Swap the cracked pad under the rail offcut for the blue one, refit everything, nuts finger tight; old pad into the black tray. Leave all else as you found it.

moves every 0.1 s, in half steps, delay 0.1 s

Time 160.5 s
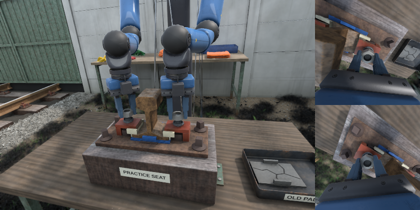C523 R470566388500600500597500525036e469507469 L512566377500600501597500477036e550507447

R500500502500616498500 L499502502498618500500
R500500502500616498500 L499502502498618500500
R500500502500614498500 L499502502498616500500
R500500502500614498500 L499502502499616502500
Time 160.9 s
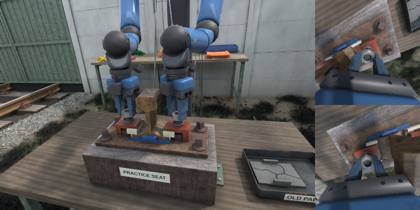C523 R470566388499600500582500442036e469506469 L512566377500600501544500410036e550507447

R500500502500616498500 L499502502499616502500
R500500502500616498500 L499502502499616502500
R500500502500616498500 L500502502499616502500
R500502502500616498500 L500502502499618502500
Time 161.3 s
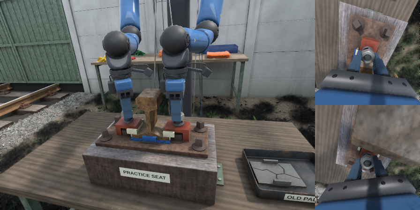C523 R470566388500600500508500400036e469506468 L512566378500600500460500408036e550508448

R500502502500614498500 L500502502500616502500
R500502502500614498500 L500502502500614502500
R500502502500606498511 L500504502500606502511
R500502502500566498500 L500504502500568502500
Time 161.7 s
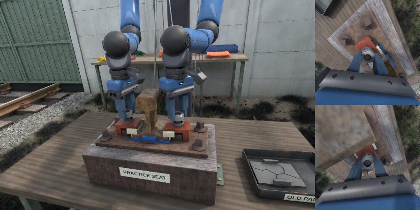C523 R470567389500600500427500432037e469506468 L512566378500600500403500475036e551508448

R500502502500526500500 L500504502500528502500
hold
R501498498
hold
